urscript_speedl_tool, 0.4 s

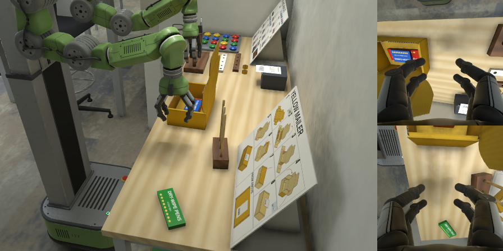R -32 606 917, 6 100 -1, 98 -6 -17, 58, tips 19 -37 146, 18 37 146, -18 37 147, -18 -37 147. L 30 576 1331, 11 98 -17, 24 14 96, 59, tips 19 38 147, 18 -37 147, -18 -37 147, -18 37 147. Base. Camera 1583, 1 58 82, 100 -2 0

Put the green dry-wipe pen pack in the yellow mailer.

speedl(in_tool([-0.269, 0.037, 0.006, 0.05, 0.02, -0.46]), a=5) # right
rq_move(137) # right
set_thumb([0.000, 0.000, 0.000]) # right
set_index([0.000, 0.000, 0.000]) # right
set_middle([0.000, 0.000, 0.000]) # right
set_ring([0.000, 0.000, 0.000]) # right
speedl(in_tool([0.000, -0.001, 0.000, 0.00, 0.00, 0.00]), a=5) # left
rq_move(135) # left
set_thumb([0.000, 0.000, 0.000]) # left
set_index([0.000, 0.000, 0.000]) # left
set_middle([0.000, 0.000, 0.000]) # left
set_ring([0.000, 0.000, 0.000]) # left
set_base([0.000, 0.000, 0.000])
